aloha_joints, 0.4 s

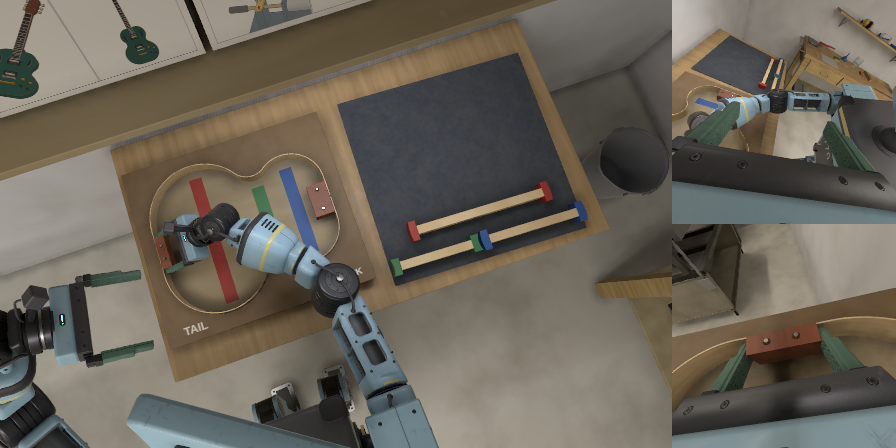R joints 90 -1 -70 48 -74 53 -62, 600 147 49, 0 82 -57, 100 0 1, 83. L joints 108 32 -32 96 -58 85 -4, 430 89 477, -10 -90 -42, -97 0 23, 110. Torso joints 438. Base. Camera 331 -211 1271, 16 -6 -99, -33 -94 0
[1.883, 0.566, -0.558, 1.681, -1.009, 1.492, -0.075, 1.00, 1.574, -0.009, -1.229, 0.833, -1.287, 0.932, -1.084, 0.76, 0.438, 0.000, 0.000, 0.000]

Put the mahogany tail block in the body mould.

[1.884, 0.565, -0.558, 1.676, -1.009, 1.493, -0.077, 1.00, 1.565, -0.019, -1.232, 0.809, -1.288, 0.936, -1.104, 0.67, 0.437, 0.000, 0.000, 0.000]
